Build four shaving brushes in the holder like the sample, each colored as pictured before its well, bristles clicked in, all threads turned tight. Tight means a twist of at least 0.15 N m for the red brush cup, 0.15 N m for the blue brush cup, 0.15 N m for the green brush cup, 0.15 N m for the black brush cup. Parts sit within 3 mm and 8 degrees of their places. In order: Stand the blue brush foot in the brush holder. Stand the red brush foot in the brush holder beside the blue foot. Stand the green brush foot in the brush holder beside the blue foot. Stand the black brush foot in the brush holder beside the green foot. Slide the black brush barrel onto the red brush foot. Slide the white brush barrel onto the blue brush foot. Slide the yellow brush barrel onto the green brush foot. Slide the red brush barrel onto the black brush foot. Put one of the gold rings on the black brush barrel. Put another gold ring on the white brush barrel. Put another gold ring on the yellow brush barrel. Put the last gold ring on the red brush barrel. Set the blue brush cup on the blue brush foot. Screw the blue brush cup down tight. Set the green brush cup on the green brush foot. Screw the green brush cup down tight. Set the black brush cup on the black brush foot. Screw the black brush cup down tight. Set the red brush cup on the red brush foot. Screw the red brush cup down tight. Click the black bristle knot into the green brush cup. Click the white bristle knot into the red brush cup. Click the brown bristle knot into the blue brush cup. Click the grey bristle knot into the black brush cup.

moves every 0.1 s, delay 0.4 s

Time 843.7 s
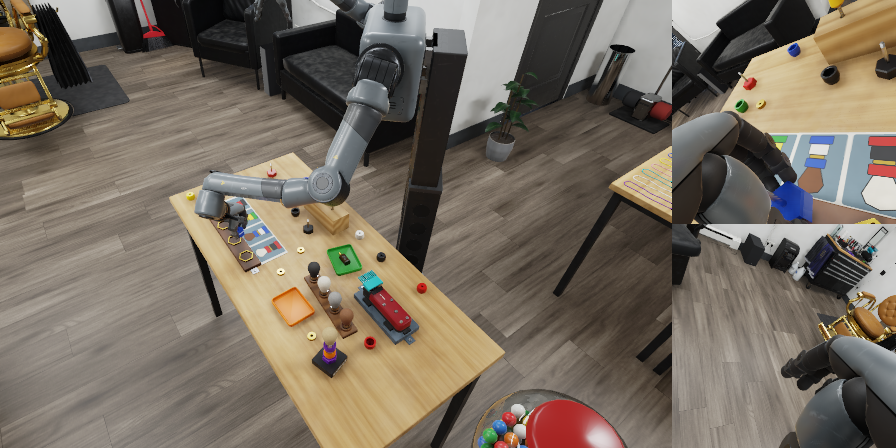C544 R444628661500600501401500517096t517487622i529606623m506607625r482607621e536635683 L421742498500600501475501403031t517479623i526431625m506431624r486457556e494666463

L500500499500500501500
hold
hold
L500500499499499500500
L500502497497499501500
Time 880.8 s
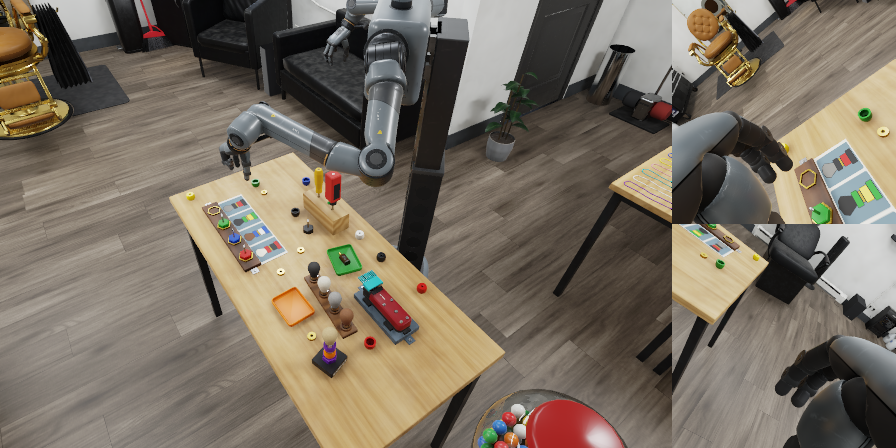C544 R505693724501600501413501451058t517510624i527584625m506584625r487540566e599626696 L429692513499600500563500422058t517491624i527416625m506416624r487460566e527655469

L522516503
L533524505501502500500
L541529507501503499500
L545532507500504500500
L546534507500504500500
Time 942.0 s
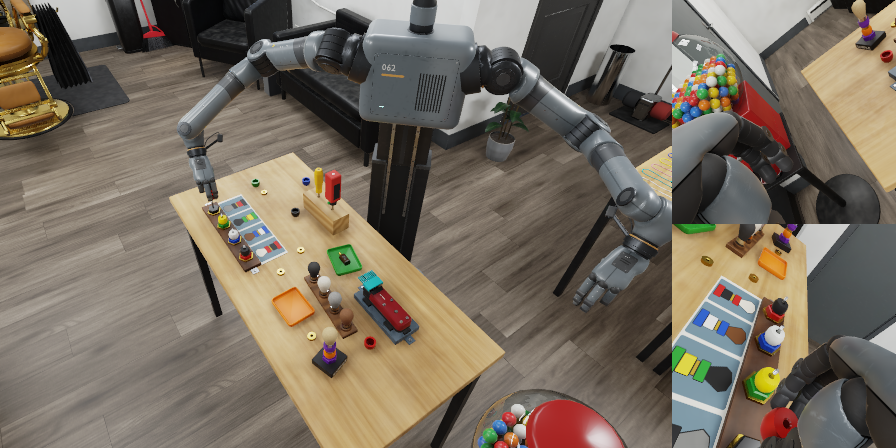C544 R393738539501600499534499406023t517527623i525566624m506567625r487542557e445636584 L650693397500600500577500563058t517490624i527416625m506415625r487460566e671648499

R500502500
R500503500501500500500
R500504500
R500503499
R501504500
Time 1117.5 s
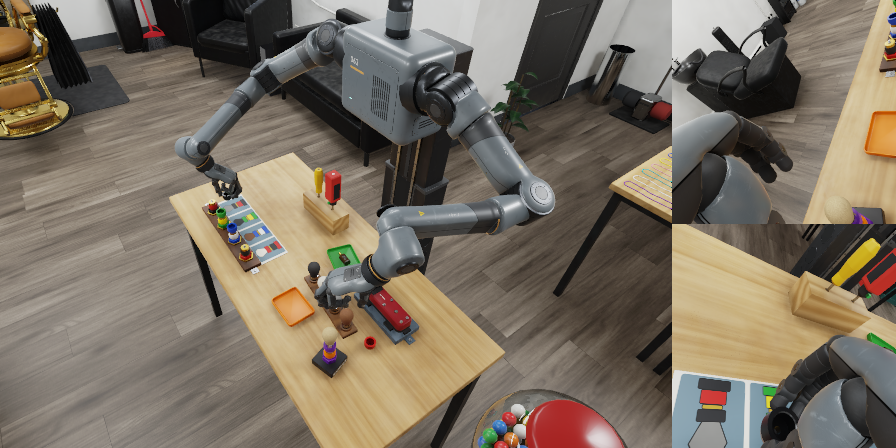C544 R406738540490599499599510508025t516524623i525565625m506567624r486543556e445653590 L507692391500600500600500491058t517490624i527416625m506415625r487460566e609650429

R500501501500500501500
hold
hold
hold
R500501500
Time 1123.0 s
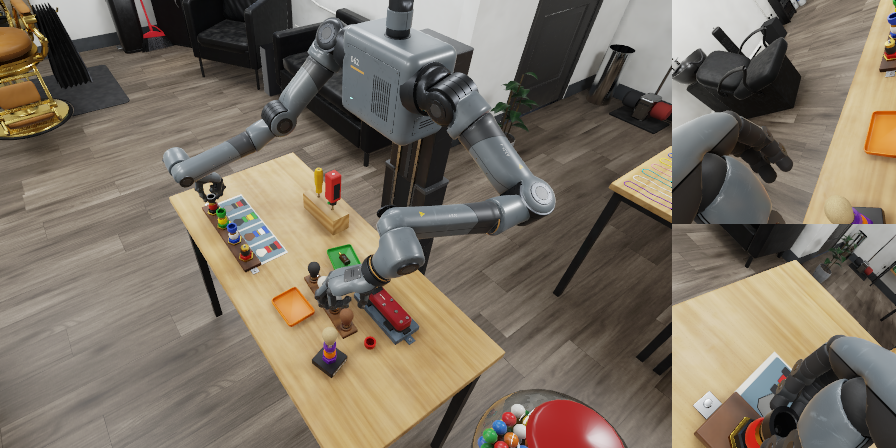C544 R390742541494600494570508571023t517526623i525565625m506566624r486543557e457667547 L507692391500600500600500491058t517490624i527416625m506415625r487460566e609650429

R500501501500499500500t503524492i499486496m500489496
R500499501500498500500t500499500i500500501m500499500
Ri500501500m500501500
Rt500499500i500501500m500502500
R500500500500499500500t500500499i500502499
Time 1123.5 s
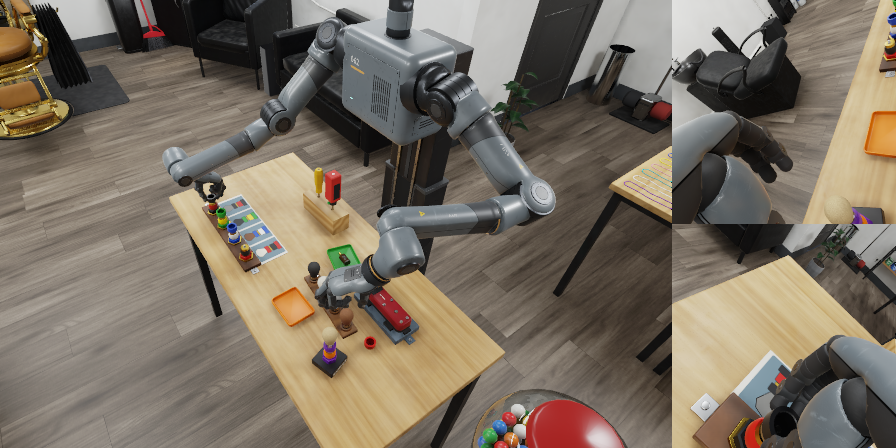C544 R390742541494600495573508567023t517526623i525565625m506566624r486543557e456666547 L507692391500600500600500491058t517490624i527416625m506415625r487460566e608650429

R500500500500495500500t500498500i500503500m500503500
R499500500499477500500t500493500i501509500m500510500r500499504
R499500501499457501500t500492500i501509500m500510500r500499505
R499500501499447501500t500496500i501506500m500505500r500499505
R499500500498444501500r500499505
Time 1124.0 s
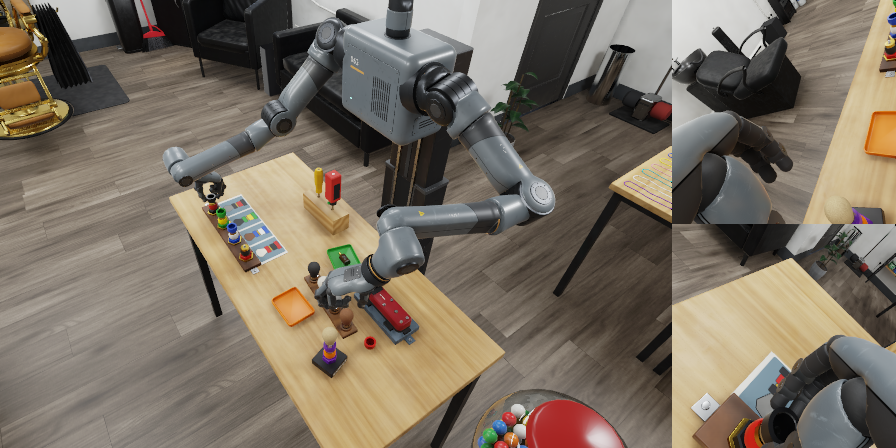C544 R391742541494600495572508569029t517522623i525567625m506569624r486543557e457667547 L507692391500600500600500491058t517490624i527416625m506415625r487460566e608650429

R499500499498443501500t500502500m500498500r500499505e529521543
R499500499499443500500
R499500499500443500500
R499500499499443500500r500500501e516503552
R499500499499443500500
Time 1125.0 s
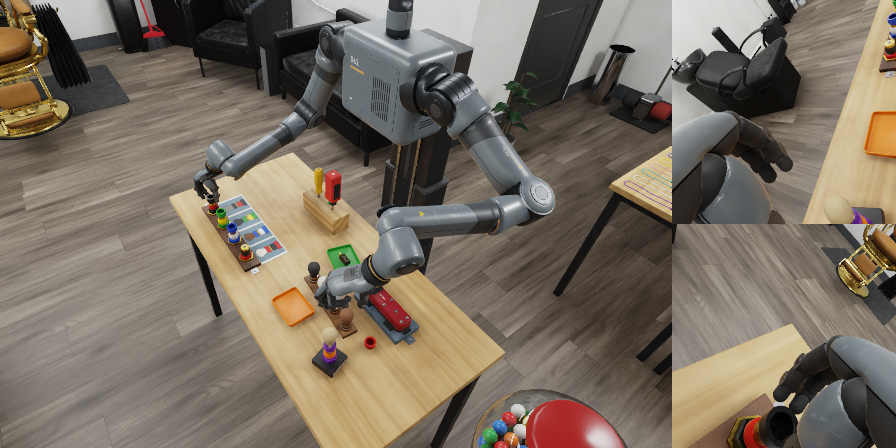C544 R390742540510599496410511543042t517517623i526576625m506576624r487540566e479682584 L507692391500600500600500491058t517490624i527416625m506415625r487460566e608650429

R499499501498448500500
R498498501498452500500
R498497501499454500500
R497497501499455500500
R497498501499454500500
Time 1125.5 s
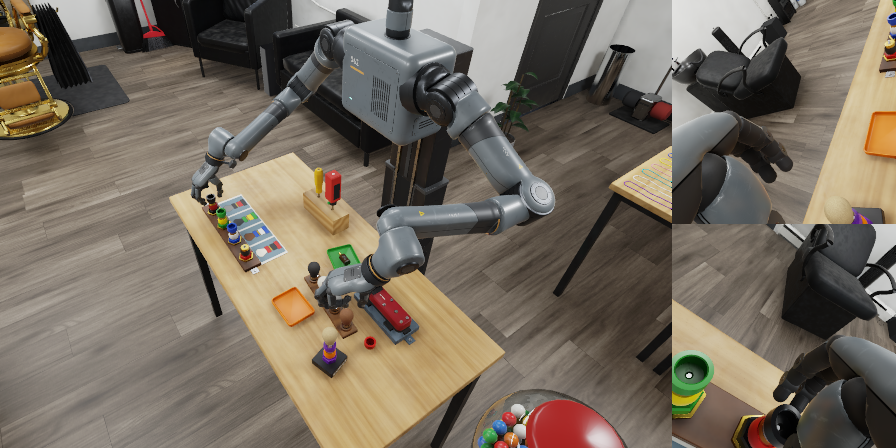C544 R391743540509599506413511451042t517517623i526576625m506576624r487540567e472669607 L507692391500600500600500491058t517490624i527416625m506415625r487460566e608650429

R498497500499452500500
R499497500499450499500
R498497500500446499500
R498497499500444500500
R499497499499443500500
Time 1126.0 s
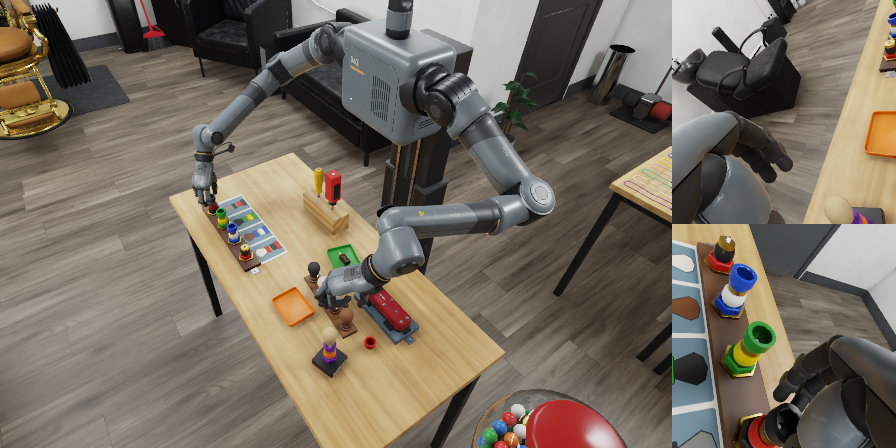C544 R391743540501599511484511402042t517517623i526576625m506576624r487540567e455654608 L507692391500600500600500491058t517490624i527416625m506415625r487460566e609650429

R499497501500443499500
R498497501501444500500
R498496500501454500500
R498497500501476500500
hold
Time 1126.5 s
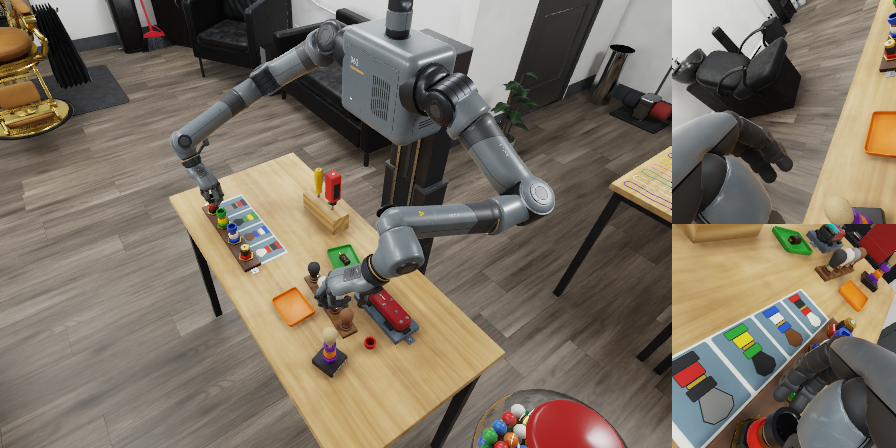C544 R391743540491599505581510443042t517517623i526576625m506576624r487540567e444654587 L507692391500600500600500491058t517490624i527416625m506415625r487460566e609650429

R499499501500500500500
hold
R500499500
hold
hold
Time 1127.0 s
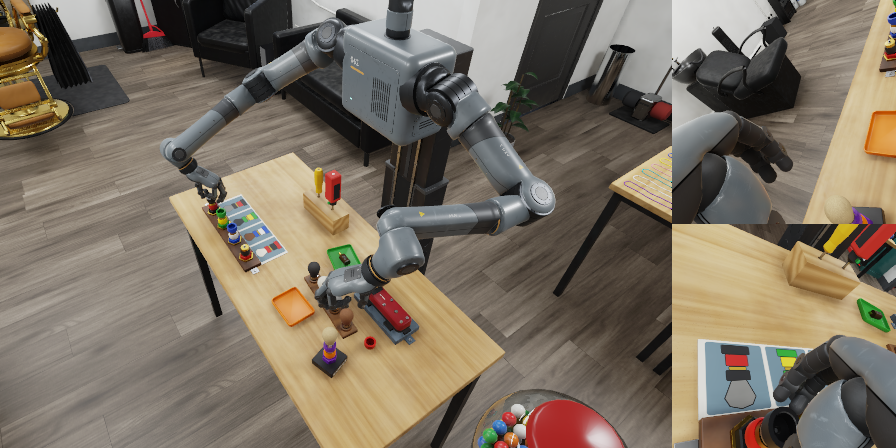C544 R391742541489599501599511492042t517517623i526576625m506576624r487540567e441653574 L507692391500600500600500491058t517490624i527416625m506415625r487460566e609650429

hold
R500500500500501500500t500501500i500497499m500498500
R500500500500502500500t500504500i499494499m500495500
R500500500500502500500i500495500
Rt500504500i500497500m500495500
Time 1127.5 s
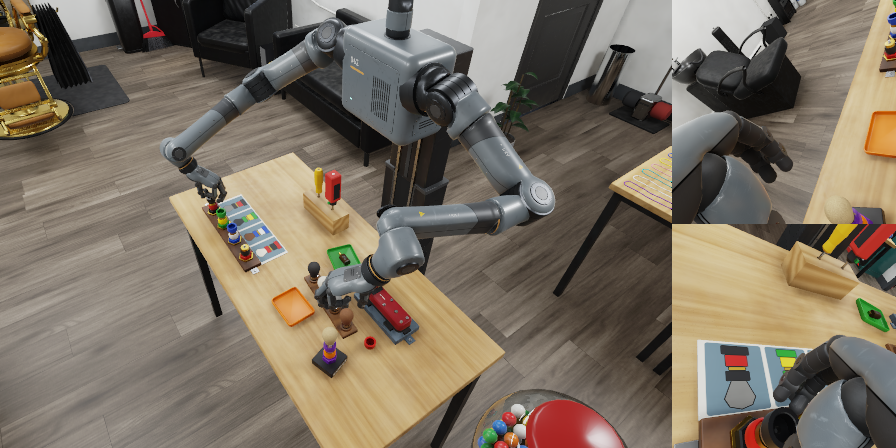C544 R391742541489599501599511491042t517517623i526576625m506576624r487540567e441653574 L507692391500600500600500491058t517490624i527416625m506415625r487460566e608650429

R500500500500501500500t500503500i500497500m500495500
Rt500503500i500496500m500495500
R500500500500501500500t500503500m500495500
Rt500499500i500496500m500501500
R500500500500501500500i500496500m500501500
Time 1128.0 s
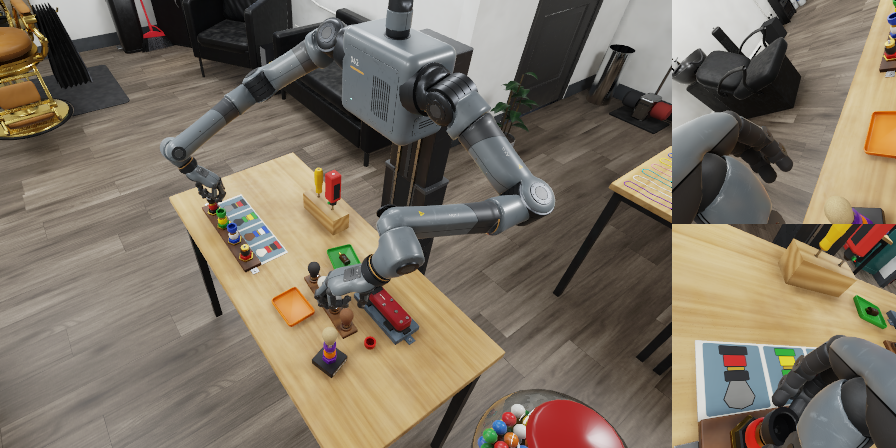C544 R391742541489599501599511489032t517521623i526571624m506570624r487540567e441653575 L507692391500600500600500491058t517490624i527416625m506415625r487460566e608650429

R500500500500504500500i500496500
R500501499500522500500t501511498i500497499m500494498
R500502498500541500500t503528492i499490496m500486495r500500497e505501524
R499502499500551500500t504534489i499487496m500484494
R499501500499556500500t504535486i499485494m500482492r500500497
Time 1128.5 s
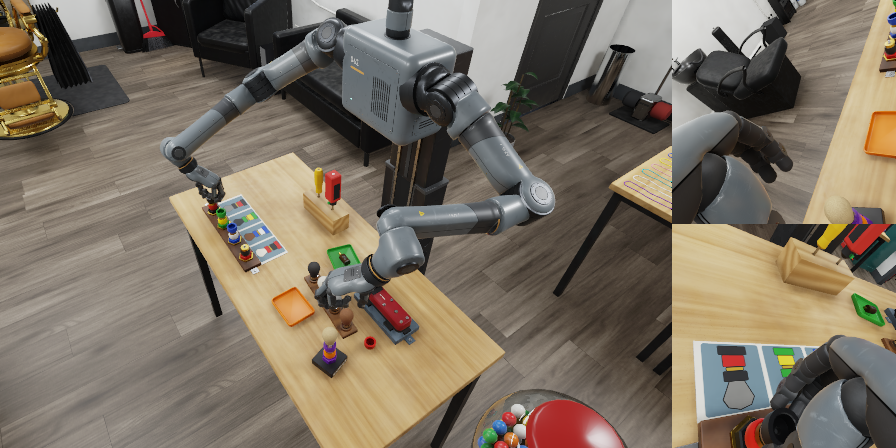C544 R391742541490599501599511487030t516521623i525566625m506568625r487540567e441653575 L507692391500600500600500491058t517490624i527416625m506415625r487460566e609650429

R499501500499557500500t505539484i499482494m500479491r500500497
R498501500500557499500t505542480i498479492m500476489r500500497
R498501500500554500500t506546476i498477490m500474487r500500497e520497539
R498502500500552500500r500500497
R500502500499550500500i498478491e529512525
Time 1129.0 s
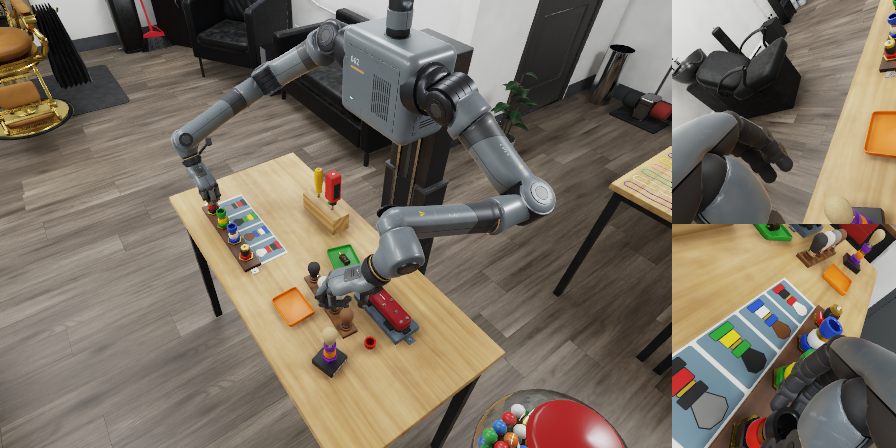C544 R391743540494599509557511418023t517526623i525564624m506567624r487541563e445654589 L507692391500600500600500491058t517490624i527416625m506415625r487460566e609650429

R500502500499549500500r500501497e539529514
R499502501500549500500
R498501501501550500500e538535493
R499502501501552500500t509545476r500501499
R499502502501555501500
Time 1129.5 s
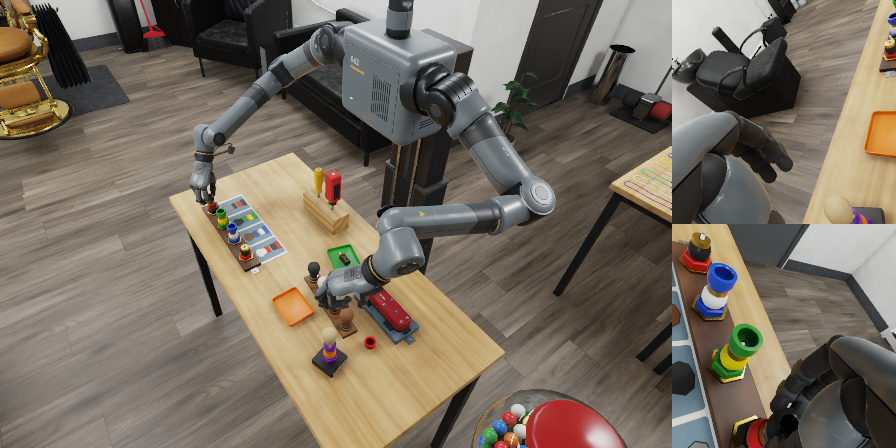C544 R390743539504599510473511404022t515527623i525563623m506567624r487541559e457656608 L507692391500600500600500491058t517490624i527416625m506415625r487460566e609650429

R500502502502556500500
R500502502502558500500
R500502502502557500500e509518452
R501502502501557500500
R501502502501557499500
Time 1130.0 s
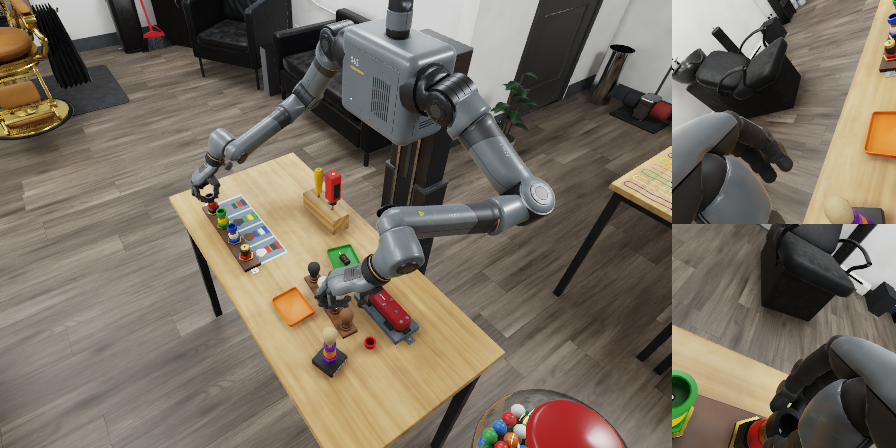C544 R389742540510599502406511467022t516527623i525563624m506567624r487542557e477675602 L507692391500600500600500491058t517490624i527416625m506415625r487460566e609650429

R502502502501558499500e484500451
R503502501502557499500e475492460
R502501501502558498500e471487463
R502501501501557498500
R502501500500557499500
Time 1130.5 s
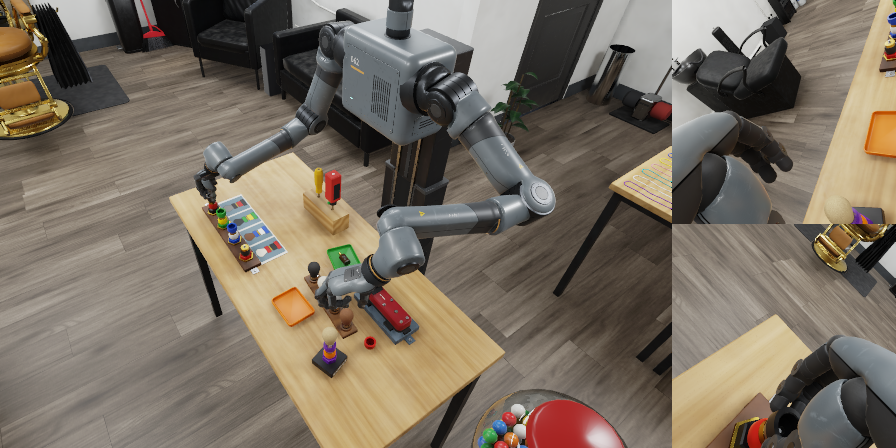C544 R389742541507599491426511566022t516527623i525563624m506567624r486542557e481684576 L507692391500600500600500491058t517490624i527416625m506415625r487460566e609650429

R503501500500557499500
R503501500501557499500
R502501499501542499500
R501501499500519500500
R501501500500505500500
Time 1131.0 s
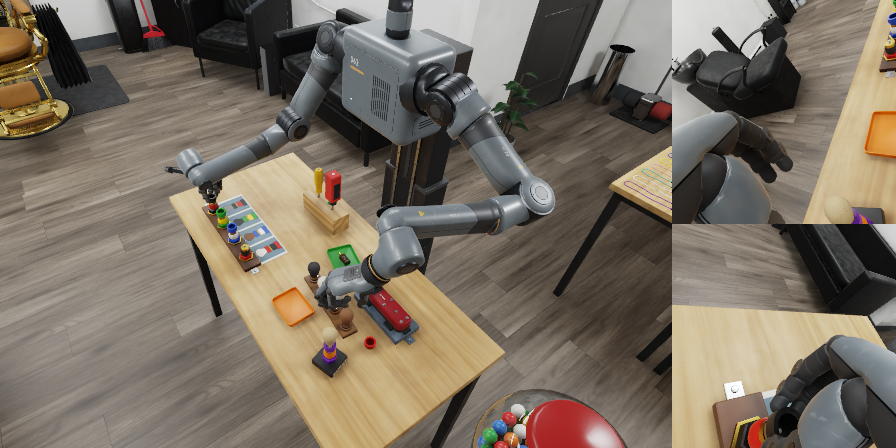C544 R390743541497599489523512597022t516527623i525563624m506567624r486542557e468677555 L507692391500600500600500491058t517490624i527416625m506415625r487460566e609650429

R501501500500500500500
R500501500
hold
R498501500
R495501501
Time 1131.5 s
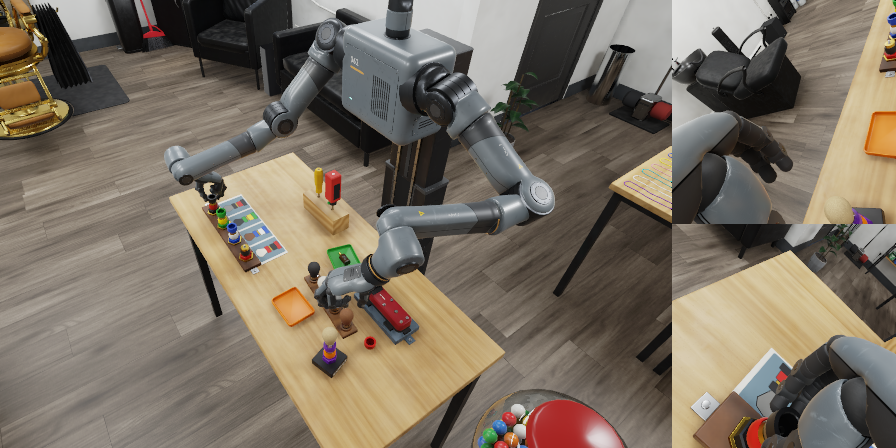C544 R391743541493599493574510566022t516527623i525563624m506567624r486542557e458668547 L507692391500600500600500491058t517490624i527416625m506415625r487460566e608650429

R495501501
hold
hold
Rt507544477i498479491m500475487
R500499500500499501500t503523493i499490497m500487495
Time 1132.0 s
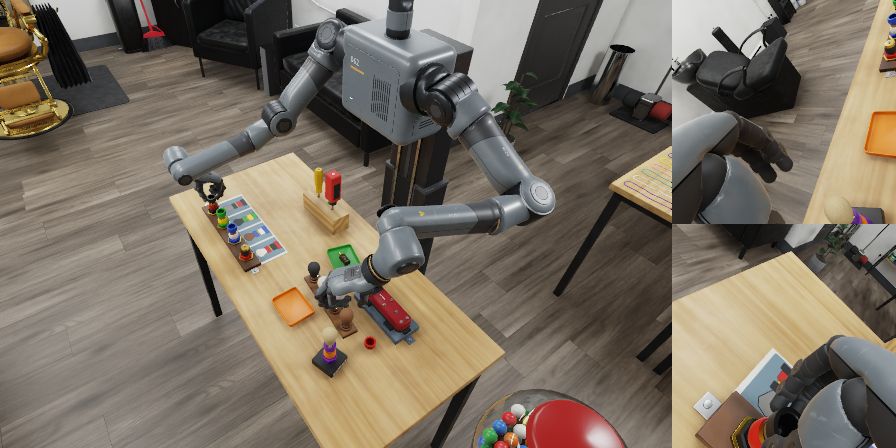C544 R390743541493599493574510567022t517527623i525563624m506568624r486542557e457667547 L507692391500600500600500491058t517490624i527416625m506415625r487460566e609650429

R501498500500498501500t500499500i500500501m500499500
R501498500i500501500m500501500
Rt500499500i500501500m500501500
R501500500500499500500t500500499i500502499m500502499
R500500500500495500500t500498500i500503500m500503500
R499500500500478500500t500492500i501510500m500509500r500499504
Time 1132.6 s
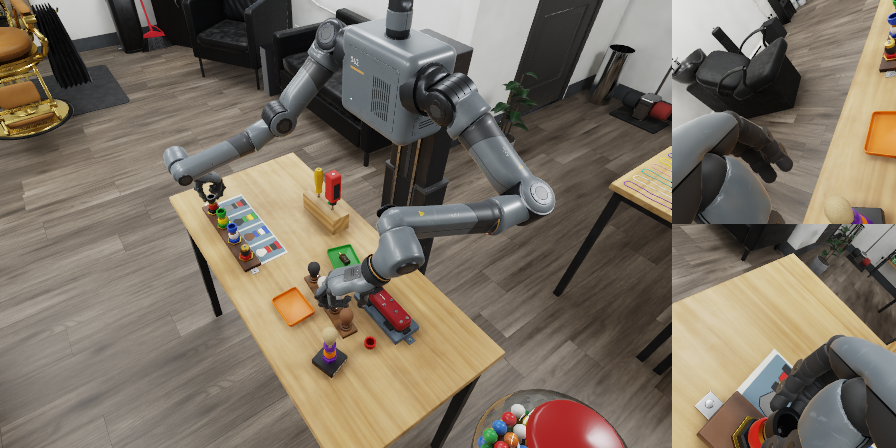C544 R390742541493599493572510568024t516525623i525565624m506568625r486542557e458668547 L507692391500600500600500491058t517490624i527416625m506415625r487460566e609650429

R499500501500458501500r500498506
R499500501500447501500t500495500m500503500r500498508
R499499500500444500500t500499500i500502500
R499500499500443500500r500500504
R500501499500443500500e525515546
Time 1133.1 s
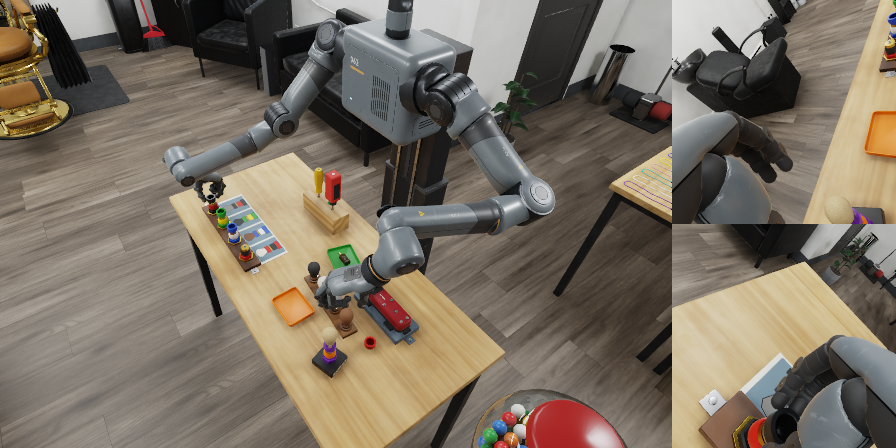C544 R390742541494599492561510578034t516521623i526570624m506573625r487542557e460670548 L507692391500600500600500491058t517490624i527416625m506415625r487460566e609650429

R499501499500443500500t501501500
R499500499499443500500
R500500499499443500500
R500500499499443501500e506491552
R499500499499443501500
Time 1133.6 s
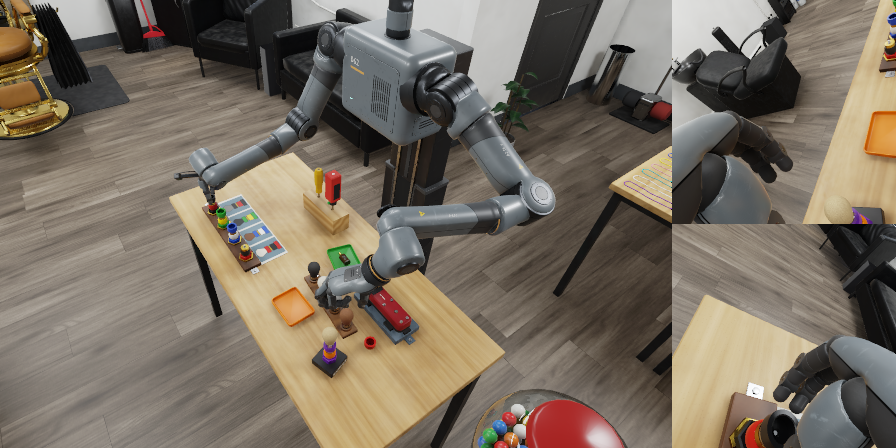C544 R389742541503599490475510596043t516517623i526576624m506576625r487540566e475682566 L507692391500600500600500491058t517490624i527416625m506415625r487460566e609650429

R499500499499444500500
R500500500499445500500
R500499500498444500500
R499499500498447500500
R498498500499449500500
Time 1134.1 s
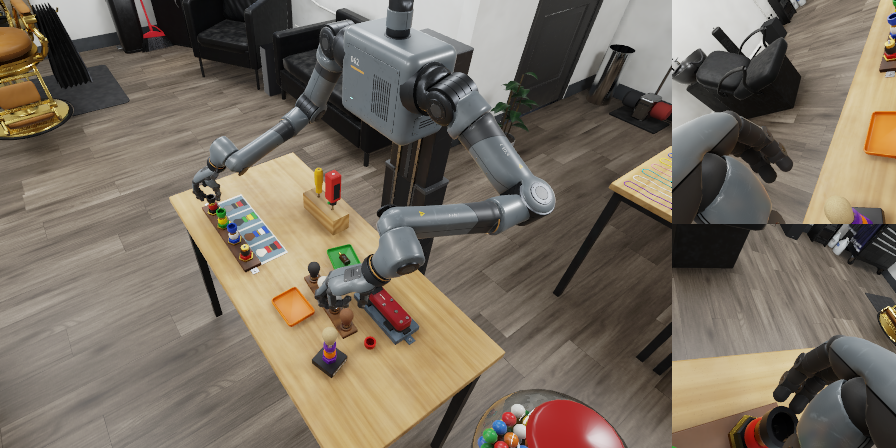C544 R390742540510599498403510524042t517517623i526576624m506576625r487540566e480679593 L507692391500600500600500491058t517490624i527416625m506415625r487460566e608650429

R498498501499452500500
R497497502499455500500
R498497502499454500500
R499497501499451499500
R499497499499448499500
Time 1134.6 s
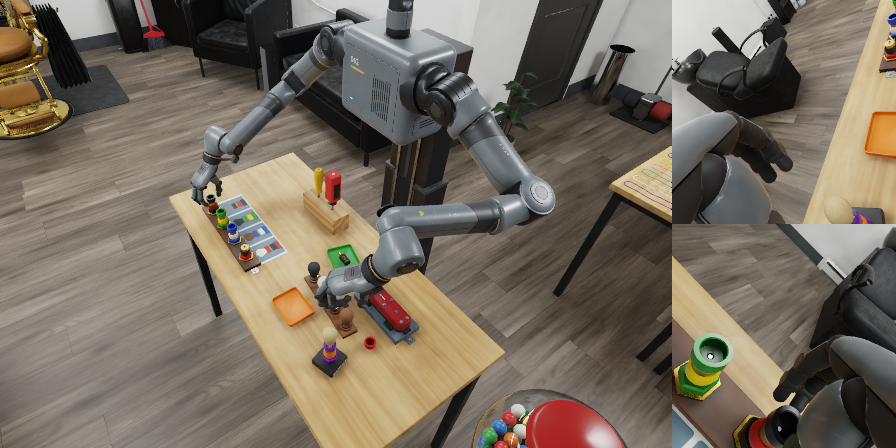C544 R391743539506599509438511422042t517517623i526576624m506576625r487540566e465662609 L507692391500600500600500491058t517490624i527416625m506415625r487460566e609650429

R498497499499446500500
R499498500500444500500
R499497500500444499500
R499497500500443499500
R499497501501443500500
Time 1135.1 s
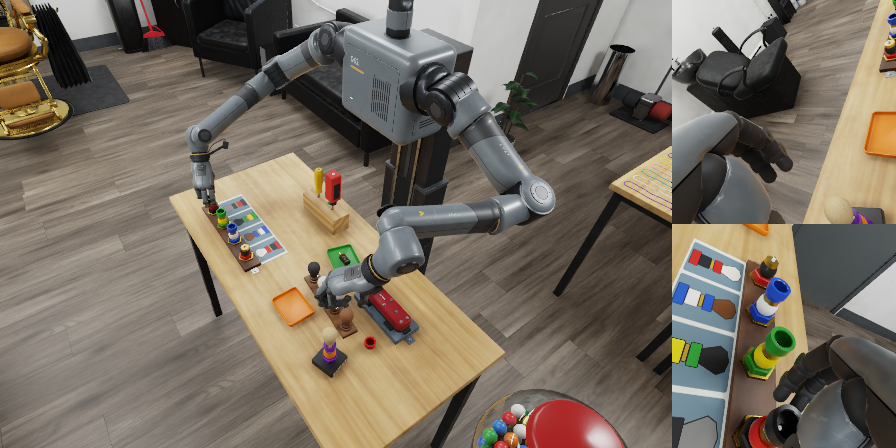C544 R391743540497599510523511403042t517517623i526576624m506576625r487540566e451655600 L507692391500600500600500491058t517490624i527416625m506415625r487460566e609650429

R499497501501456500500
R498496500501479500500
hold
hold
hold
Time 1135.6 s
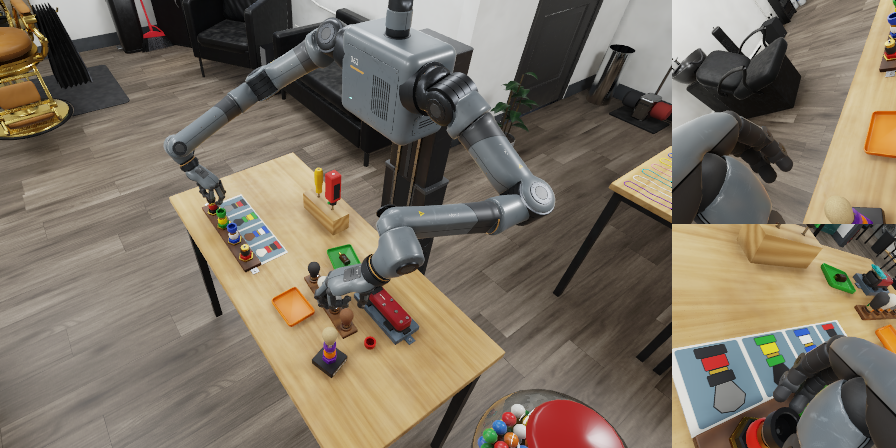C544 R391743541489599502596511473042t517517623i526576624m506576625r487540566e442654577 L507692391500600500600500491058t517490624i527416625m506415625r487460566e609650429

R500500499500501500500t500504500i500496500m500495500
R500500499500502500500
Ri500496500m500495500
R500499501500501500500t500503500i500496500m500495500
R500500501500501500500t500503500i500496500m500495500
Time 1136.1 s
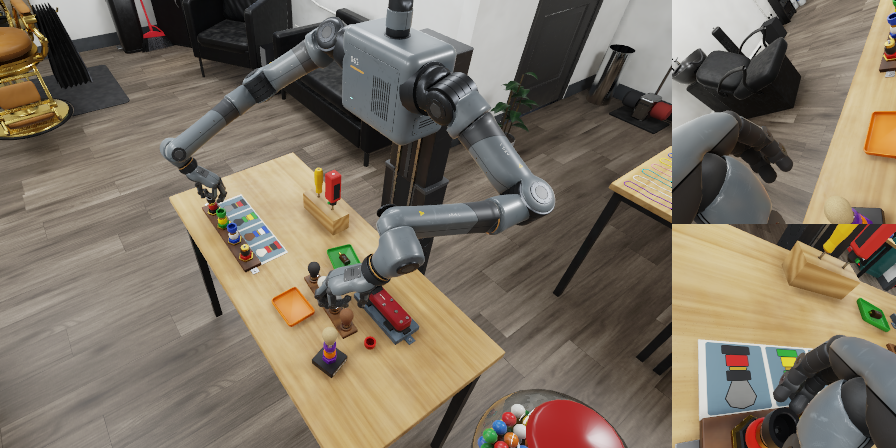C544 R391742541489599501599511492042t517517623i526576624m506576625r487540566e441653574 L507692391500600500600500491058t517490624i527416625m506415625r487460566e609650429

Ri500496500m500495500
R500500499500501500500t500503500i500496500m500499500
Rt500499500i500496500
Ri500496500
R500500500500504500500t500508498i500497499m500495498
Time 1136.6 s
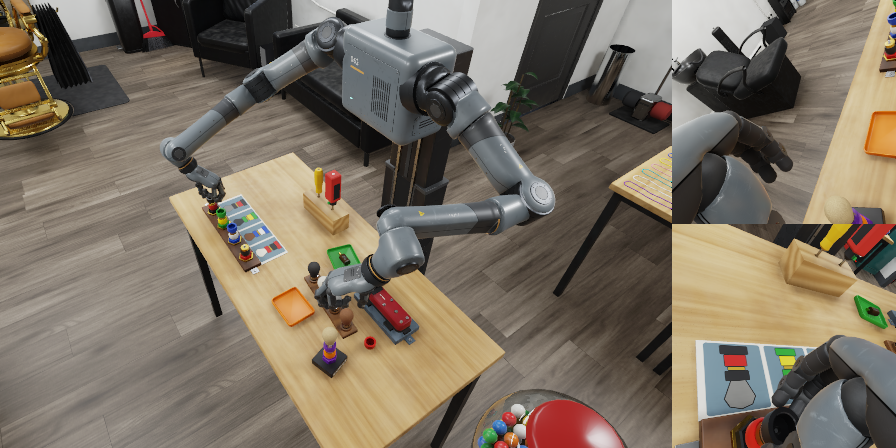C544 R391742541489599501599511489031t517522623i526570624m506569625r487540566e441653574 L507692391500600500600500491058t517490624i527416625m506415625r487460566e608650429

R500501500500522500500t502528492i499489497m500486495r500500498
R500503499500541500500t503533490i499487496m500485494r500500497e505502526
R499502500500552499500t504533488i499485495m500484493
R499502499499555500500t504537485i499482493m500481492r500500497
R498502499499557500500t505541481i498479492m500478490r500500497
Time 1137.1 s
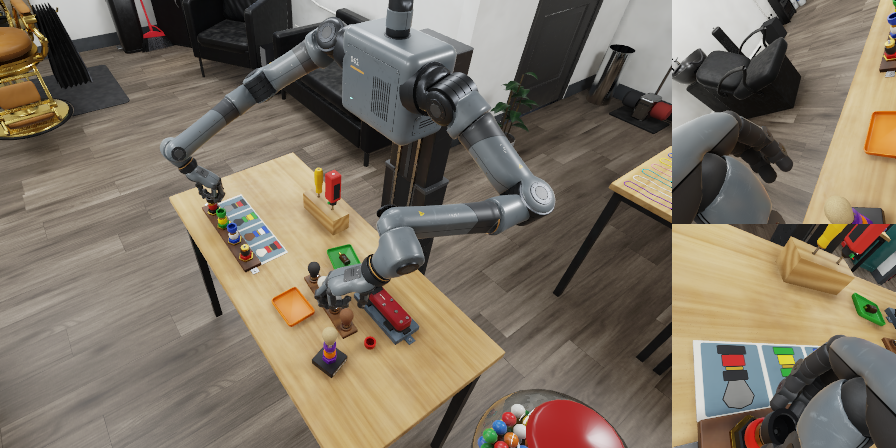C544 R391742540489599502598511486028t517522623i525565625m506567625r487540566e441653574 L507692391500600500600500491058t517490624i527416625m506415625r487460566e608650429

R498502500500556500500t506544478i498477491m500476489
R498502500500555500500t507546476i498476490m500475488r500500497
R498502500500552500500
R498502500499550500500r500501497e527509525
R499502500499548500500e536525513
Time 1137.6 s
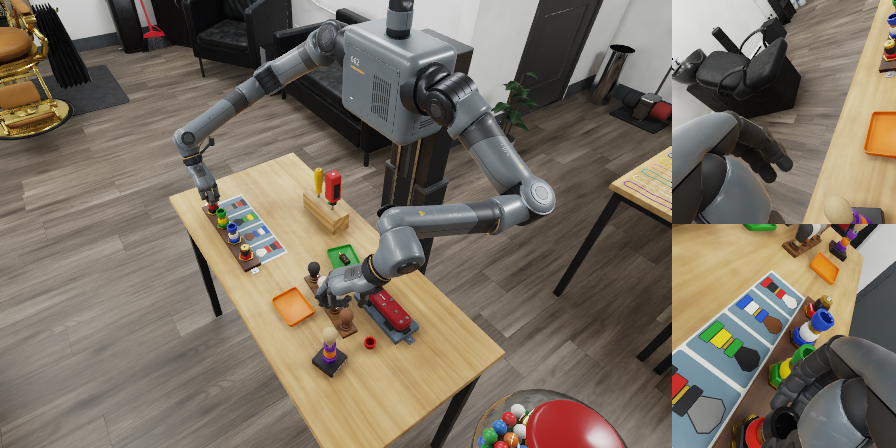C544 R391743540494599509558511419023t517526623i525565624m506567624r487540562e448655593 L507692391500600500600500491058t517490624i527416625m506415625r487460566e609650429

R499502501500548500500e540534502
R498502501501549501500m500474487r500501499
R498502501501552501500
R499502501501555500500
R499502502501557500500
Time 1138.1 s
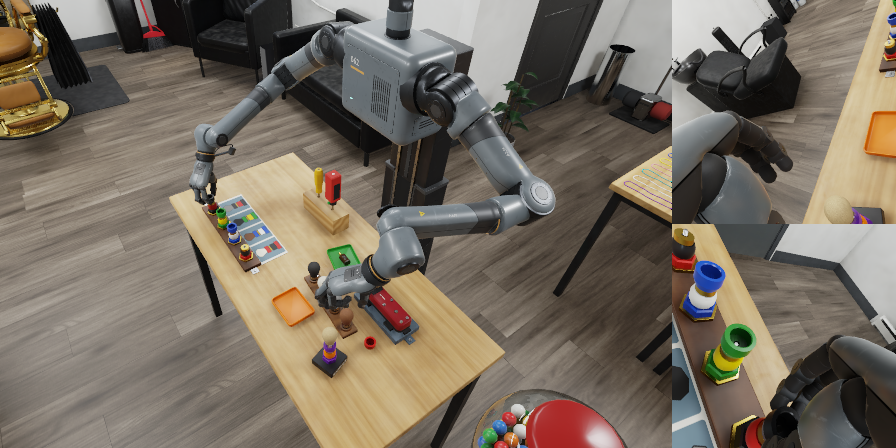C544 R390743540506599509457511411023t516527623i525565624m506567624r487541558e462660608 L507692391500600500600500491058t517490624i527416625m506415625r487460566e609650429

R499502503501557500500
R499502502501557500500
R500502502502557500500e500512450
R500502502502558500500
R501502502502558499500e483498453
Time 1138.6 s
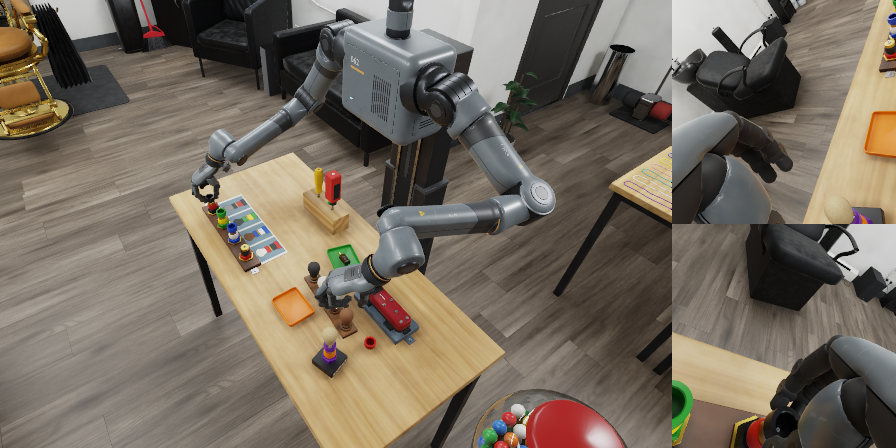C544 R389743540511599500402511487023t516527623i525565624m506567624r487542557e480678597 L507692391500600500600500491058t517490624i527416625m506415625r487460566e609650429

R502502501501557499500e474491462
R501502502501557499500
R501502502501558499500e471484459
R502502501501557499500t509545476r500501499
R502502500501557499500
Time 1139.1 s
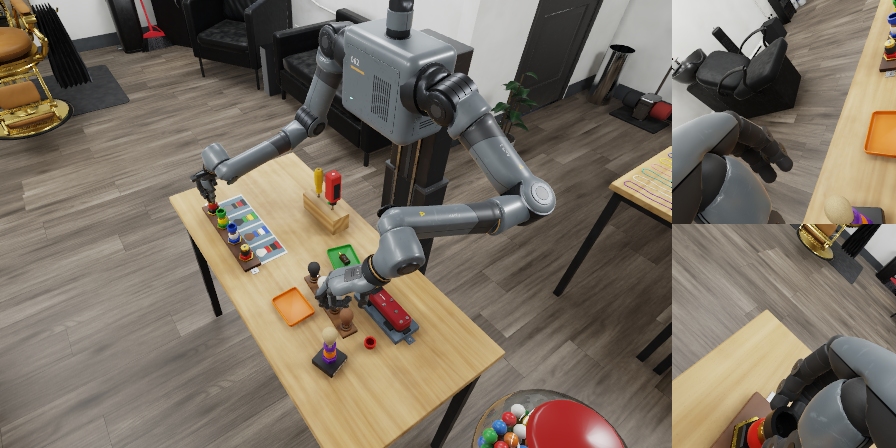C544 R389743541507599491433512573023t516527623i525565624m506567624r487542557e480684571 L507692391500600500600500491058t517490624i527416625m506415625r487460566e609650429

R503502500500558499500
R503501499500545499500
R501501499500521499500
hold
R500501500
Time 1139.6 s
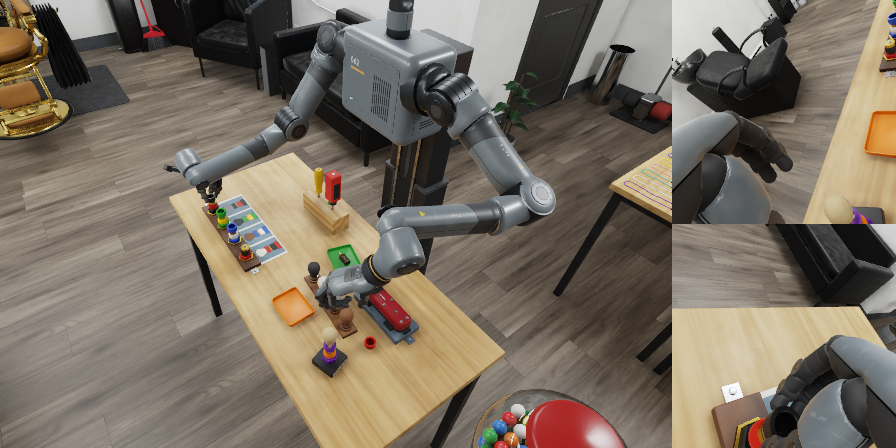C544 R389743541495599490541512591023t517526623i525565624m506567624r486543556e464674551 L507692391500600500600500491058t517490624i527416625m506415625r487460566e609650429

hold
Rt503525491i499488496m500487495
R500499500500499500500t500499500i500499500m500499500
R500499500500498500500t500499500i500501500m500501500
Rt500499500i500501500m500502500
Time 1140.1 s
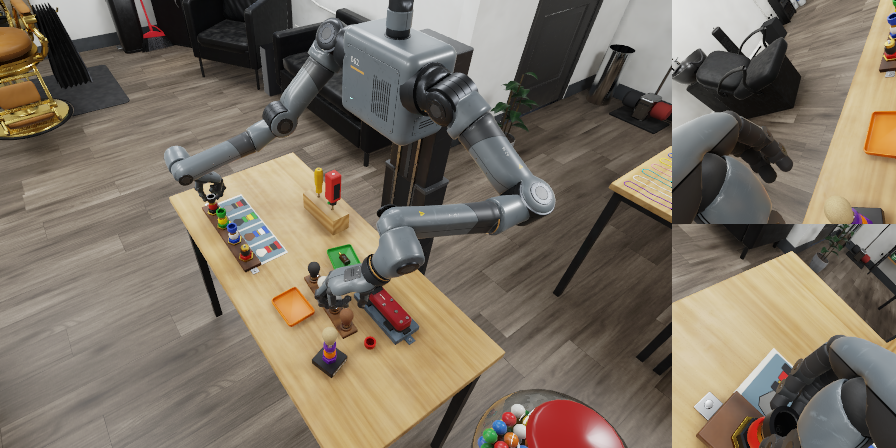C544 R390743541492599493573511567023t518526623i525565624m506567624r486543556e458668547 L507692391500600500600500491058t517490624i527416625m506415625r487460566e609650429

R499499500500499500500t500500499i500502500m500502500
Rt500499500i500502500m500502500
R499499500500488500500t500493500i501509500m500509500r500498504
R499500500500467500500t499492501i501509500m500509500r500497506
R499500500500451500500t499495500i501506500m500506500r500498507
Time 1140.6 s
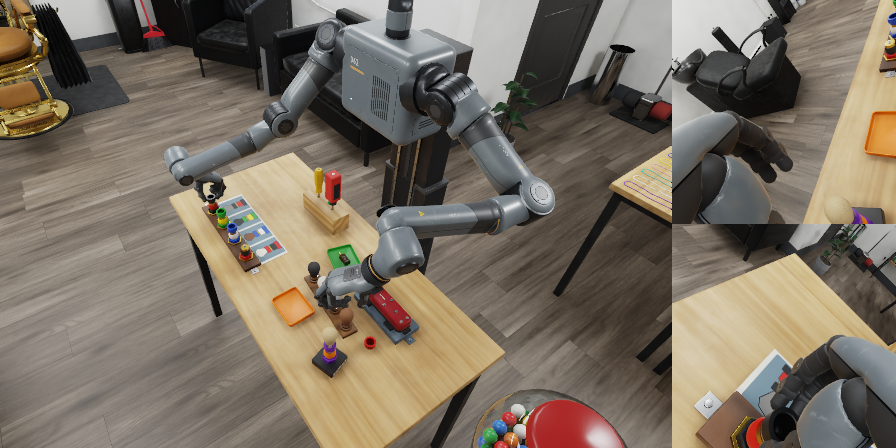C544 R390743541492599493572511568028t518523623i525567624m506568624r486543556e459669547 L507692391500600500600500491058t517490624i527416625m506415625r487460566e609650429

R499500500500445501500t499499500m500501500r500499506
R499500500500443501500m500498500r500500504
R499500500500444500500t500501500r500500503e525518545
R499501499500444500500m500499500
R500501499499443500500
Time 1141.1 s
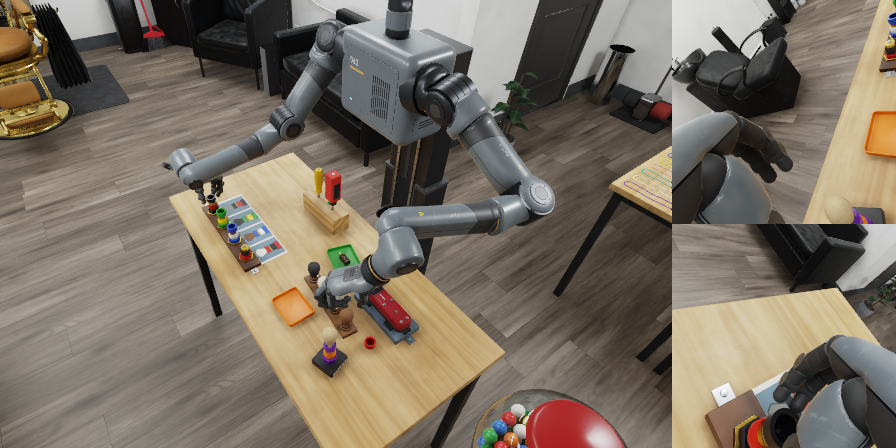C544 R390742541496599490537510592044t517516623i526576624m506578625r487540562e465674551 L507692391500600500600500491058t517490624i527416625m506415625r487460566e609650429

R500500498499443500500e514500552
R500500499499443500500
R499500499499443500500
R499500499499443501500e495481549
R499499499498444501500
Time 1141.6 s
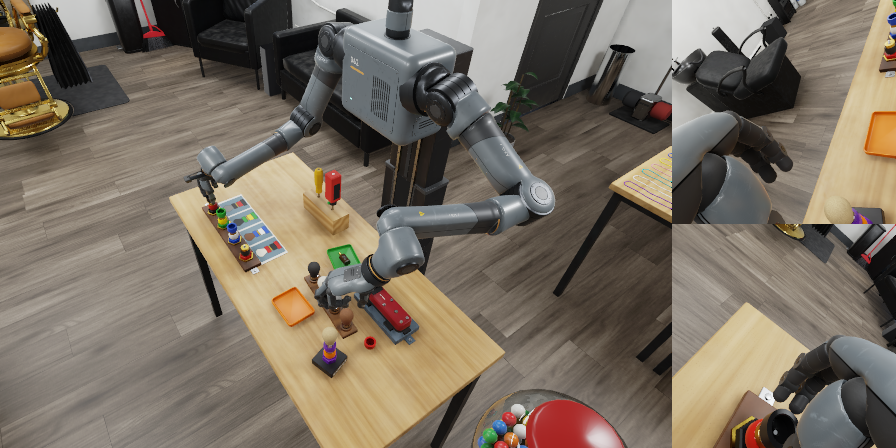C544 R389743541507599492438511577042t517517623i526576624m506576624r487540566e478683574 L507692391500600500600500491058t517490624i527416625m506415625r487460566e609650429

R500499500498445500500
R499499500499446500500
R499499500499448500500
R498498501499451500500
R497498502499454500500
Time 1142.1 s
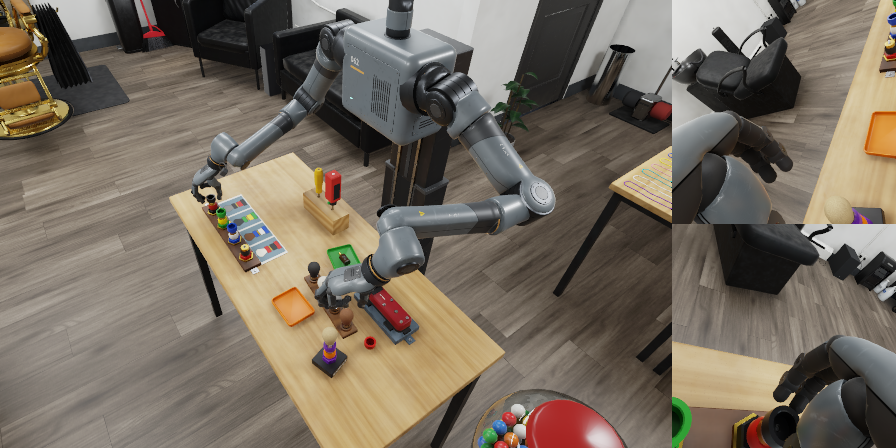C544 R390743540510599503402510482042t517517623i526576624m506576624r487540566e477675600 L507692391500600500600500491058t517490624i527416625m506415625r487460566e609650429

R497497501499454500500e471482488
R498497501499452499500
R499497499499450499500
R499497499499448500500
R499497500499445500500
